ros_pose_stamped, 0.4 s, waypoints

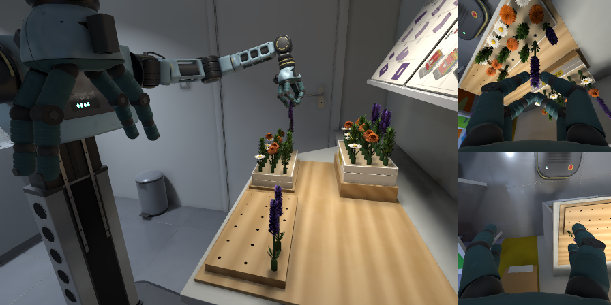R 439 -250 347, 0 0 -100, 0 100 0, 112, tips 19 -66 131, 19 66 131, -19 66 131, -19 -66 131. L 516 528 288, 23 -19 -95, 64 77 0, 14, tips 19 15 130, 19 -15 130, -19 -6 128, -19 6 128. Base. Camera 685 -422 413, -41 85 -32, 91 42 -6
right_pose: {position: {x: 0.4386, y: -0.2500, z: 0.3466}, orientation: {x: 0.000, y: -1.000, z: 0.001, w: 0.001}}
right_gripper: {position: 0.1117}
right_thumb: {thumb_x: 0.0186, thumb_y: -0.0659, thumb_z: 0.1311}
right_index: {index_x: 0.0186, index_y: 0.0657, index_z: 0.1312}
right_middle: {middle_x: -0.0186, middle_y: 0.0657, middle_z: 0.1312}
right_ring: {ring_x: -0.0186, ring_y: -0.0657, ring_z: 0.1312}
left_pose: {position: {x: 0.5163, y: 0.5278, z: 0.2884}, orientation: {x: 0.334, y: 0.930, z: -0.052, w: 0.142}}
left_gripper: {position: 0.0138}
left_thumb: {thumb_x: 0.0186, thumb_y: 0.0153, thumb_z: 0.1301}
left_index: {index_x: 0.0186, index_y: -0.0146, index_z: 0.1301}
left_middle: {middle_x: -0.0186, middle_y: -0.0056, middle_z: 0.1282}
left_ring: {ring_x: -0.0186, ring_y: 0.0057, ring_z: 0.1281}
base: {forward: 0.0000, left: 0.0000, turn_left: 0.000}

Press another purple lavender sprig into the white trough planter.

right_pose: {position: {x: 0.4385, y: -0.2511, z: 0.3463}, orientation: {x: 0.000, y: -1.000, z: 0.000, w: 0.000}}
right_thumb: {thumb_x: 0.0186, thumb_y: -0.0658, thumb_z: 0.1312}
left_pose: {position: {x: 0.5163, y: 0.5278, z: 0.2624}, orientation: {x: 0.334, y: 0.931, z: -0.050, w: 0.142}}
left_gripper: {position: 0.0000}
left_thumb: {thumb_x: 0.0186, thumb_y: 0.0053, thumb_z: 0.1259}
left_index: {index_x: 0.0186, index_y: 0.0022, index_z: 0.1226}
left_middle: {middle_x: -0.0186, middle_y: 0.0050, middle_z: 0.1227}
left_ring: {ring_x: -0.0186, ring_y: -0.0049, ring_z: 0.1226}
base: {forward: -0.0001, left: 0.0000, turn_left: 0.000}
